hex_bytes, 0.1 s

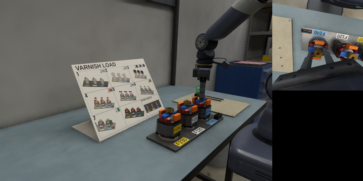R 291 216 781, 0 100 -1, -34 0 -94, 38. Base. Camera 331, 0 25 97, 100 0 0

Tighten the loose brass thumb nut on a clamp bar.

8017FF8007F67E9566A7D800800800
